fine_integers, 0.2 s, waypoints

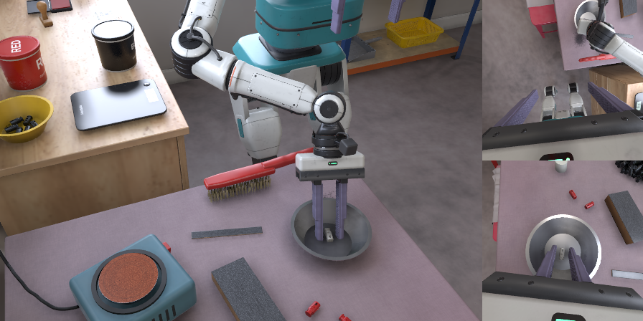R 619 -227 20, 48 -14 -87, -28 -96 0, 32. L 369 -50 344, 0 0 -100, 0 -100 0, 128. Camera 1120 -616 764, -69 27 -67, 36 93 0
61907,-22743,2044,29359,-4119,7811,3155,36936,-5048,34389,31412,20,-10,12800

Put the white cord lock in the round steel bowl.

61938,-22736,4393,29365,-4102,7853,4956,36932,-5048,34395,31412,21,-8,12800
